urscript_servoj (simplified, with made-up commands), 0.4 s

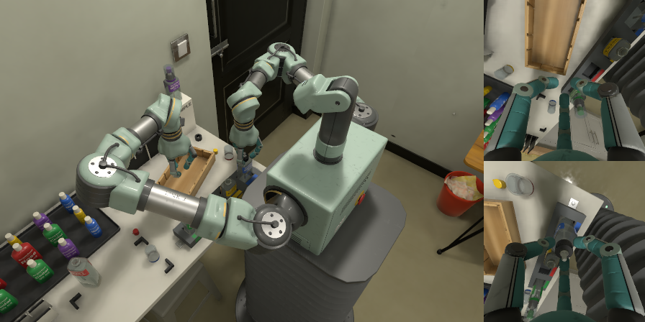R joints 91 23 -84 132 -124 116 78, 331 -58 1037, 0 0 -100, -99 12 0, 34, tips 0 -25 146, 22 12 146, -22 12 147. L joints 116 34 -108 115 -100 94 -70, 431 139 1089, 0 0 -100, -47 -88 0, 23, tips 0 20 146, 17 -10 147, -18 -10 147. Torso joints 417. Base. Camera -178 548 1958, 42 -49 -77, -77 -64 -2
right: servoj([1.5867, 0.3945, -1.4578, 2.2954, -2.1568, 2.0284, 1.3531])
right: rq_move(194)
right: set_thumb([0.000, -0.025, 0.146])
right: set_index([0.022, 0.012, 0.146])
right: set_middle([-0.022, 0.012, 0.147])
left: servoj([2.0299, 0.5925, -1.8935, 2.0101, -1.7430, 1.6359, -1.2290])
left: rq_move(213)
left: set_thumb([0.000, 0.020, 0.146])
left: set_index([0.017, -0.010, 0.147])
left: set_middle([-0.018, -0.010, 0.147])
set_torso([0.417])
set_base([0.000, 0.000, 0.0000])

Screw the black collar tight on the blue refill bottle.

right: servoj([1.6960, 0.4016, -1.5760, 2.2964, -2.0383, 1.8487, 0.4598])
right: set_index([0.021, 0.012, 0.146])
left: servoj([2.0326, 0.5925, -1.8924, 2.0089, -1.7408, 1.6384, -1.2312])
left: set_thumb([0.000, 0.019, 0.146])
set_torso([0.416])
set_base([0.000, 0.000, 0.0002])
